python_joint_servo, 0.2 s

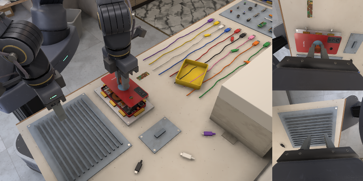R joints 2 16 7 117 -28 52 -39, 381 -220 902, 0 0 -100, -89 47 0, 46. L joints -19 54 20 79 -37 65 -65, 493 -41 875, 0 0 -100, 88 -47 0, 18. Torso joints 463. Camera 738 -457 1372, -29 60 -75, 92 39 -5
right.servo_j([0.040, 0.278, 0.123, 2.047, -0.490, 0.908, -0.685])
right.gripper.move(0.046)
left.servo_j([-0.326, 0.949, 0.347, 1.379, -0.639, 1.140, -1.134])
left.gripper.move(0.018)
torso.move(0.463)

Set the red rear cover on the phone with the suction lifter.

right.servo_j([0.038, 0.280, 0.123, 2.046, -0.491, 0.910, -0.683])
left.servo_j([-0.341, 0.992, 0.335, 1.383, -0.653, 1.097, -1.105])
left.gripper.move(0.000)
